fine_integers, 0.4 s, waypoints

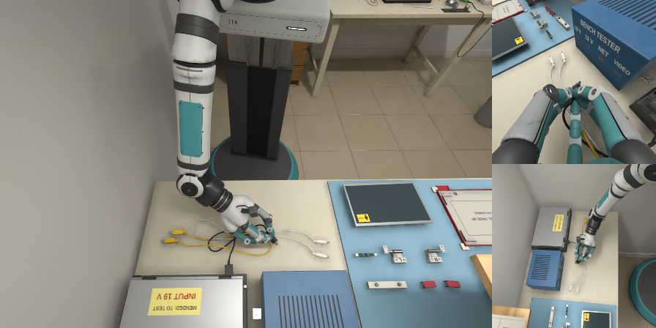R 653 146 867, 18 79 -59, 33 -61 -72, 9, tips 0 -12 146, 10 -4 145, 8 10 146, -5 12 147, -12 -6 147. Base. Camera 878 130 1525, -55 -11 -82, -20 98 0
65312,14623,86710,-22113,-2725,-3906,883,0,-1166,14618,1049,-354,14524,757,965,14597,-507,1233,14655,-1169,-627,14687,0,0,0

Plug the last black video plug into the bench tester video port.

66746,14637,86651,-19921,3678,-3045,0,0,-393,14205,87,-65,13952,68,84,13989,-26,-62,13871,90,86,13911,-12,9,2
